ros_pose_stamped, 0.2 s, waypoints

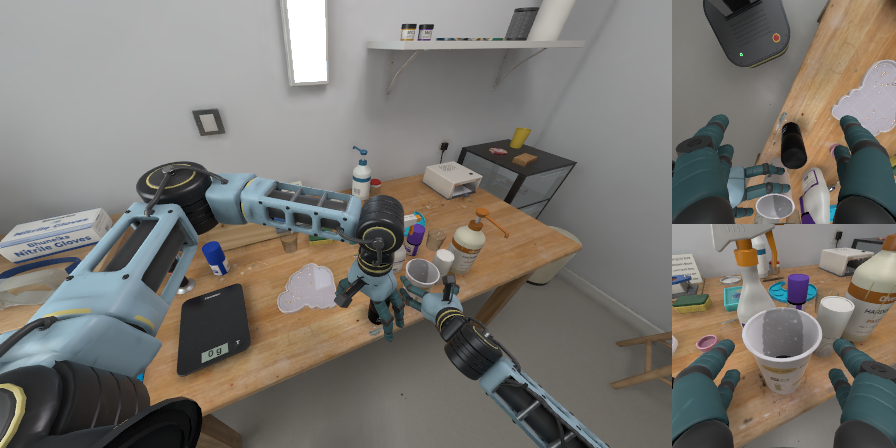R 564 -47 103, 84 34 -42, 37 -93 0, 102, tips 19 -59 131, 19 59 131, -19 59 131, -19 -59 131. L 393 72 190, 0 0 -100, 38 93 0, 112, tips 19 66 131, 19 -66 131, -19 -66 131, -19 66 131. Base. Head 23 39. Camera 133 33 618, 71 30 -63, 39 -92 0
right_pose: {position: {x: 0.5635, y: -0.0475, z: 0.1033}, orientation: {x: -0.828, y: -0.160, z: -0.528, w: 0.101}}
right_gripper: {position: 0.1021}
right_thumb: {thumb_x: 0.0187, thumb_y: -0.0594, thumb_z: 0.1311}
right_index: {index_x: 0.0186, index_y: 0.0589, index_z: 0.1307}
right_middle: {middle_x: -0.0186, middle_y: 0.0593, middle_z: 0.1310}
right_ring: {ring_x: -0.0186, ring_y: -0.0587, ring_z: 0.1309}
left_pose: {position: {x: 0.3925, y: 0.0716, z: 0.1897}, orientation: {x: 0.192, y: 0.981, z: -0.001, w: 0.000}}
left_gripper: {position: 0.1117}
left_thumb: {thumb_x: 0.0187, thumb_y: 0.0662, thumb_z: 0.1310}
left_index: {index_x: 0.0186, index_y: -0.0657, index_z: 0.1310}
left_middle: {middle_x: -0.0186, middle_y: -0.0659, middle_z: 0.1310}
left_ring: {ring_x: -0.0186, ring_y: 0.0659, ring_z: 0.1310}
base: {forward: 0.0000, left: 0.0000, turn_left: 0.000}
head: {pan: 0.400, tilt: 0.681}

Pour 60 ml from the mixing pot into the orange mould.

right_pose: {position: {x: 0.5324, y: -0.0611, z: 0.1238}, orientation: {x: -0.828, y: -0.161, z: -0.528, w: 0.101}}
right_gripper: {position: 0.1023}
right_thumb: {thumb_x: 0.0187, thumb_y: -0.0594, thumb_z: 0.1305}
right_index: {index_x: 0.0186, index_y: 0.0594, index_z: 0.1306}
right_middle: {middle_x: -0.0186, middle_y: 0.0597, middle_z: 0.1308}
right_ring: {ring_x: -0.0186, ring_y: -0.0593, ring_z: 0.1307}
left_pose: {position: {x: 0.3924, y: 0.0715, z: 0.1898}, orientation: {x: 0.192, y: 0.981, z: 0.000, w: 0.000}}
left_thumb: {thumb_x: 0.0187, thumb_y: 0.0662, thumb_z: 0.1316}
left_index: {index_x: 0.0186, index_y: -0.0662, index_z: 0.1312}
left_middle: {middle_x: -0.0186, middle_y: -0.0660, middle_z: 0.1312}
left_ring: {ring_x: -0.0186, ring_y: 0.0659, ring_z: 0.1312}
base: {forward: 0.0000, left: 0.0001, turn_left: 0.000}
head: {pan: 0.399, tilt: 0.681}
